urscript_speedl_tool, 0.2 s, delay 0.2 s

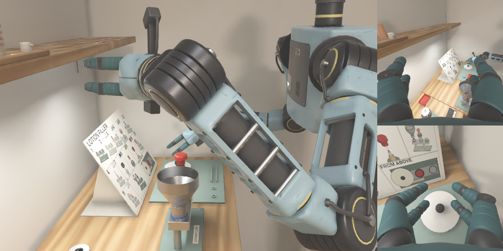R -71 516 1334, -72 63 30, 39 0 92, 40, tips 19 -28 131, 19 28 131, -19 28 131, -19 -28 131. L -98 87 563, -42 10 90, 91 9 41, 112, tips 19 66 131, 19 -66 131, -19 -66 131, -19 66 131. Base. Camera 619, -1 30 95, 100 3 0

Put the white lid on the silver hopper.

speedl(in_tool([-0.076, -0.001, 0.061, 0.00, 0.00, 0.00]), a=5) # right
rq_move(164) # right
set_thumb([0.000, 0.000, 0.000]) # right
set_index([0.000, 0.000, 0.000]) # right
set_middle([0.000, 0.000, 0.000]) # right
set_ring([0.000, 0.000, 0.000]) # right
speedl(in_tool([0.000, 0.000, 0.000, 0.00, 0.00, 0.00]), a=5) # left
rq_move(0) # left
set_thumb([0.000, 0.000, 0.000]) # left
set_index([0.000, 0.000, 0.000]) # left
set_middle([0.000, 0.000, 0.000]) # left
set_ring([0.000, 0.000, 0.000]) # left
set_base([0.000, 0.000, 0.00])
